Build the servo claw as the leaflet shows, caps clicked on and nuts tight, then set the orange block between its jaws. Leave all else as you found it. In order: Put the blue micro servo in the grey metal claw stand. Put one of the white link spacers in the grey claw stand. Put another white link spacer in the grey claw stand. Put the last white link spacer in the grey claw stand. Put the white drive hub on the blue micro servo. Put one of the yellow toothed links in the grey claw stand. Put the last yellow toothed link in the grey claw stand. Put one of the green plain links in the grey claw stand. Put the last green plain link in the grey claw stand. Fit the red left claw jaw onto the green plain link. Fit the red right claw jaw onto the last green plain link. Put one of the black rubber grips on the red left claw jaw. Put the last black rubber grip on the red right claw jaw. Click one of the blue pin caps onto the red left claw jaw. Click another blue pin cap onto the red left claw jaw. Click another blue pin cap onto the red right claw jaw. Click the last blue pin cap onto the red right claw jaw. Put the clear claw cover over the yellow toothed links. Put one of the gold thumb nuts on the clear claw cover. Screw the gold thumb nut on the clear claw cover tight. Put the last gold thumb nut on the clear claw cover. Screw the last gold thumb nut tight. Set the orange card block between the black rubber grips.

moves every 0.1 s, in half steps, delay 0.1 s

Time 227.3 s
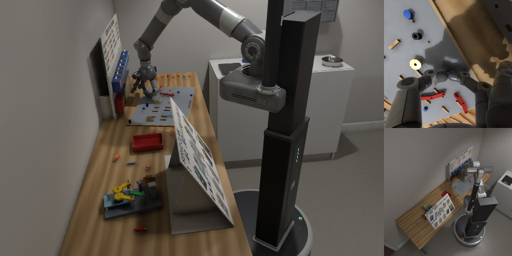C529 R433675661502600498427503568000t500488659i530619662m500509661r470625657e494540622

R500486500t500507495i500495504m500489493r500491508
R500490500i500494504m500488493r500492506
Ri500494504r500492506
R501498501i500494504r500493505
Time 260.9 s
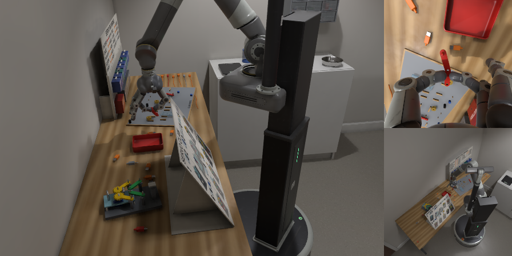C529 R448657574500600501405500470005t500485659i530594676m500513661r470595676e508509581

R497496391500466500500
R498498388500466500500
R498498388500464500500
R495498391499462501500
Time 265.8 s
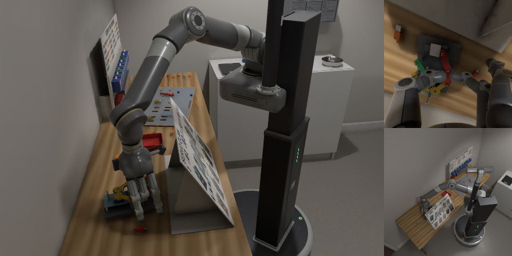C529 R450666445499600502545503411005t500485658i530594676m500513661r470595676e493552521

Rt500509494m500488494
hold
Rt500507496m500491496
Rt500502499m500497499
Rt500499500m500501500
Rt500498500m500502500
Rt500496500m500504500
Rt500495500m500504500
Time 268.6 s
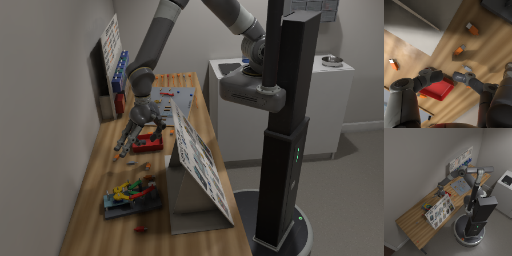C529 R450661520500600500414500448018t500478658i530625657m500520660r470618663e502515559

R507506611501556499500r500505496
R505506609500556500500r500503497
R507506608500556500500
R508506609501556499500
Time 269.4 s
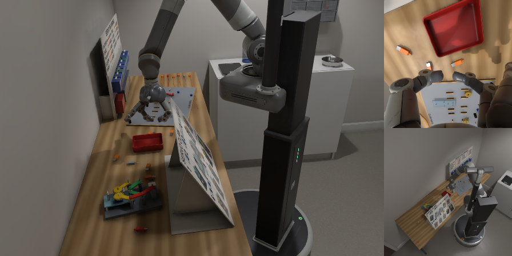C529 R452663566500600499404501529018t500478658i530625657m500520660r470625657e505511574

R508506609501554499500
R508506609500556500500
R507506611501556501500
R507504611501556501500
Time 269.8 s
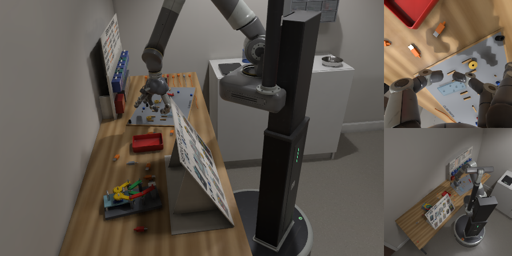C529 R454665593501600499429501570018t500478658i530625657m500520660r470625657e505512585

R507504608500556500500
R508506609500554500500
R508506609501554499500
R508506609501556499500
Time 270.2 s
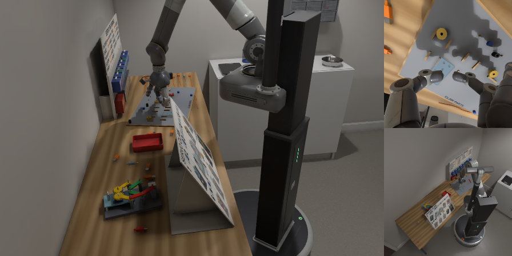C529 R455666615500600499460501592018t500478658i530625657m500520660r470625657e504514592

R508506609501556501500
R508506609501554501500
R508506609500554500500
R507506608500554500500
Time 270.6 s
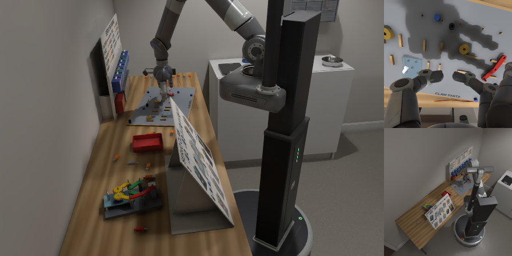C529 R457667639500600499502501600018t500478658i530625657m500520660r470625657e501519601

R507506602501552501500
R506504587503544500500
R504502567503534500500
R504502545501522501500
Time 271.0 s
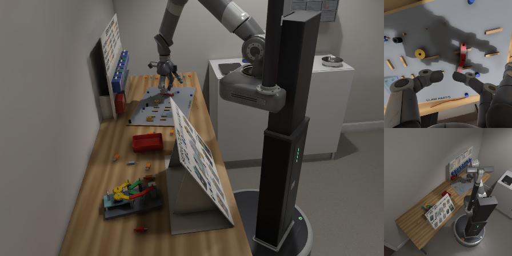C529 R459668663500600499543501590018t500478658i530625657m500520660r470625657e498527611

R503502530501514501500
R502500517500508500500
R500500508500504500500
R501500504
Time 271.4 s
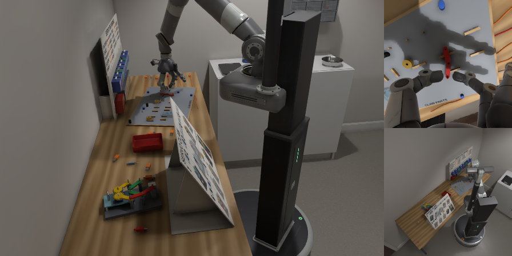C529 R459669669500600499552501585018t500478658i530625657m500520660r470625657e497528613

hold
hold
R499500501
hold
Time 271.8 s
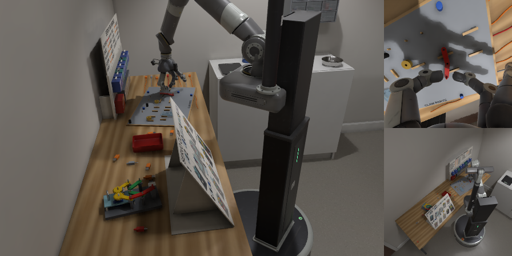C529 R459669670499600499553501585018t500478658i530625657m500520660r470625657e497528613

R500500500
hold
hold
R500512500501502499500
R500524500503502497500
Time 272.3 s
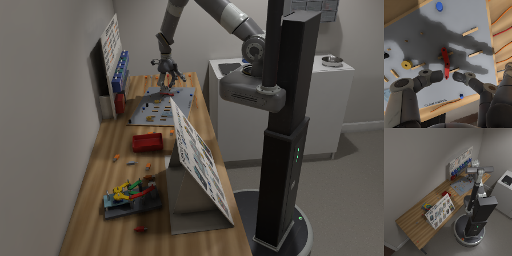C529 R459669670499600499553501585018t500478658i530625657m500520660r470625657e497528613

R499532499
R499532499503500500500
R500526500
R501518499
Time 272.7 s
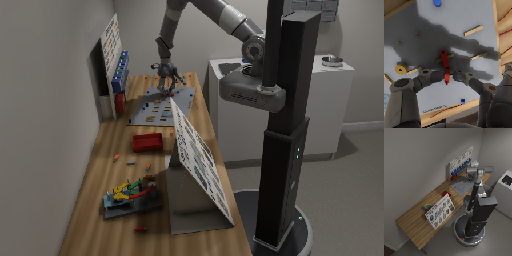C529 R459675670501600501553499585018t500478658i530625657m500520660r470625657e494532613

hold
R501502501
Rt500504500m500495500
R500500500t500505500
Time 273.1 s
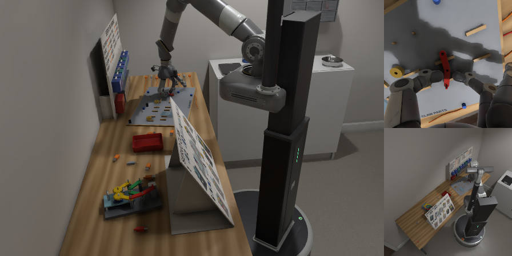C529 R459677670500600501553499585018t500478658i530625657m500520660r470625657e494534614

Rt500505500m500495500
Rt500504500m500495500
Rt500503500m500495500
Rt500499500m500499500
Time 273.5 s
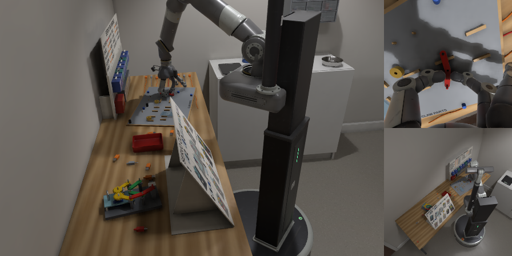C529 R459677670500600501553499585007t500483658i530625657m500514661r470625657e494534614

Rt500501498i500498502m500496497r500498502
Rt500502498i500494506m500495497r500494505
R500500500t500504498i500493506m500495497r500493506
R500494500t500503499i500495504r500493505
R500486500t500504498i500498502m500495498r500493505
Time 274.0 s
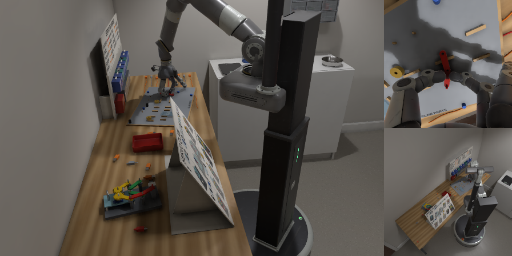C529 R459677670500600501553499585006t500483658i530620661m500512660r470620661e494534614

R500478500i500500499m500494498r500493505
R500472500i500500499m500493497r500493505
R500472500t500505497i500497502m500492496r500493505
R500474500t500506497i500492505m500491496r500493504
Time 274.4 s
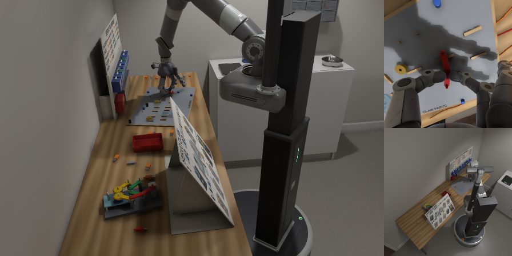C529 R459673670500600501553499585005t500483658i530615665m500512660r470612667e495531613

R501486499m500491495r500493504
Rt500507497i500492505m500490495r500494503
Rt500508496i500492505m500489494r500494503
Ri500492505m500488494r500494503
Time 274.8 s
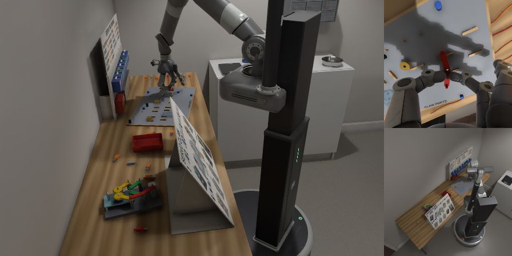C529 R459669669500600501553499585005t500483658i530607670m500512660r470603672e496529612

R500498497i500492504r500494503
R498498483
R496496463500498500500i500496502r500497502
R495496439
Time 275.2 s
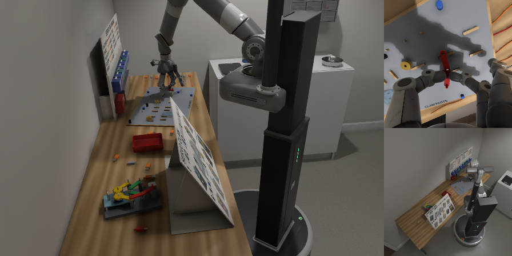C529 R459669668500600501553499585005t500484658i530598675m500512661r470597675e496528611

R498496418500496500500t500508495i500497501m500488493r500498501
R495494404500494500500
R494494394499494499500
R493496389499494499500
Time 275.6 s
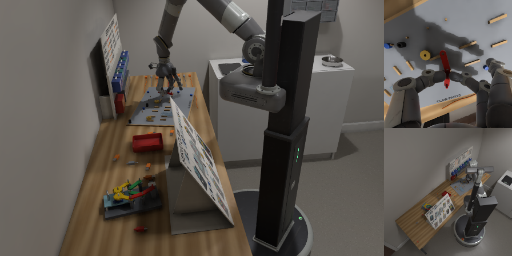C529 R458668651500600501551499586005t500484658i530594676m500512661r470595676e497523601

R493496389
R496496389499496499500
R496496389499494499500
R493496389500494500500
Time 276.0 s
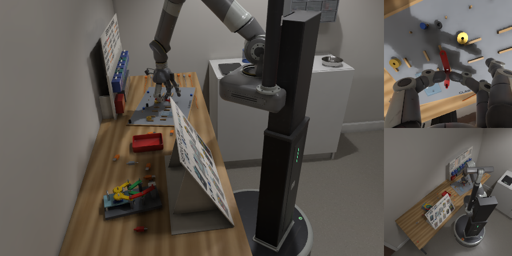C529 R457667623501600501547499588005t500484658i530594676m500512661r470594677e499516584

R493494389499494501500
R495494391497494500500
R496496392499494499500
R495496391500494500500
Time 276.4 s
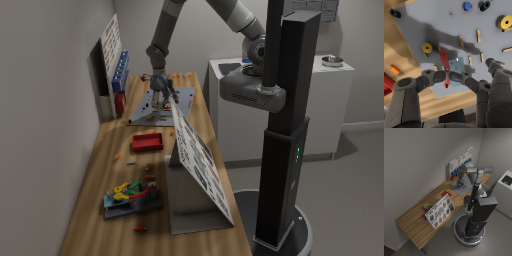C529 R456666599500600500543499590005t500484658i530594676m500512661r470594677e502514570

R493496389500494500500
R493494389497494500500
R493494392497494500500
R493496392500494500500
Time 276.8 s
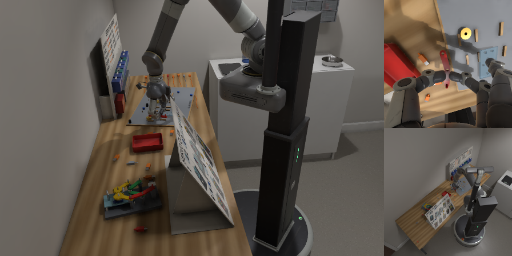C529 R455665577500600500539500592005t500484658i530594676m500512661r470594677e505513560

R495496391500494500500
R496496389499494501500
R495494391499494501500
R495494391499494499500
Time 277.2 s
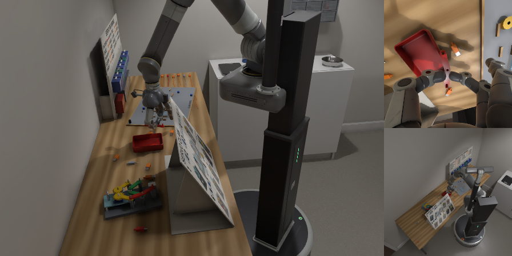C529 R453664553500600500535500594005t500484658i530594676m500512661r470594677e509513547

R493496389499494499500
R495496391499494501500
R495494391499494501500
R496494392500494500500
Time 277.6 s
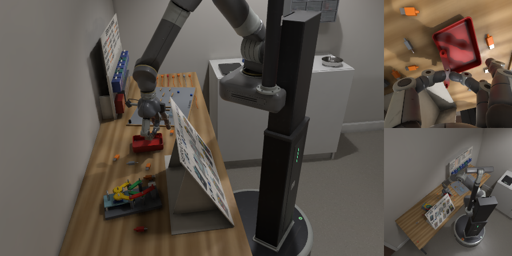C529 R452663525500600500530500595005t500484658i530594676m500512661r470594677e514517533

R495496391500494500500
R495496391497494500500
R495494391497492500500
R496494392499492501500
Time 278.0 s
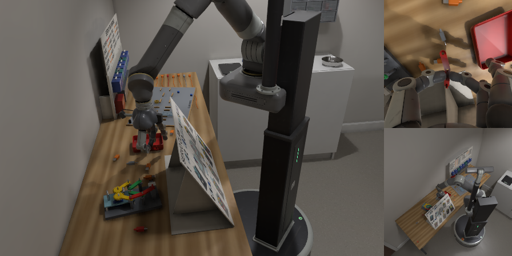C529 R451662504500600500527500596005t500484658i530594676m500512661r470594677e516521525

R497494391499492501500
R496494392497492500500
R496494398497492500500
R496494416499494501500
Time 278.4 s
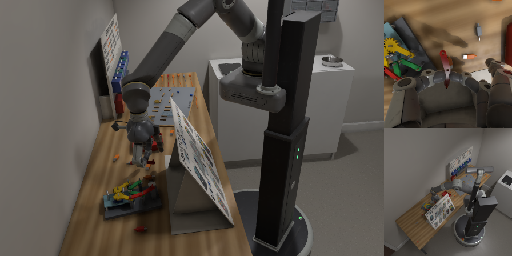C529 R450661480500600500521500598005t500484658i530594676m500512661r470594677e518528515

R500496435499494501500
R499502457
R498510477
R499510490
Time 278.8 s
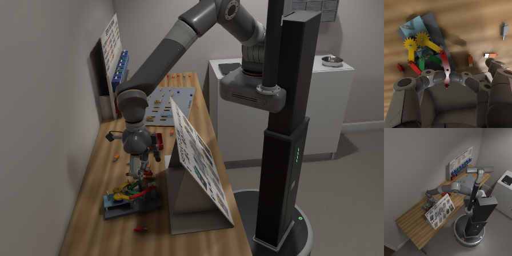C529 R450660465500600499517501599005t500484658i530594676m500512661r470594677e518535509

R500506497
R500502500
R501502501
hold
